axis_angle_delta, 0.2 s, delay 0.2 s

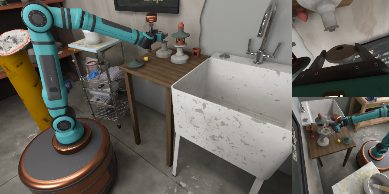R 835 -119 1007, 92 37 -10, -37 93 1, 91. Camera -43 -983 1326, 52 64 -57, 74 -67 -7

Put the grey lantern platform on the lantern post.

position: 4.5 0.3 -3.7; rotation: -0.73 -0.66 0.19 1.2; gripper: 8.3
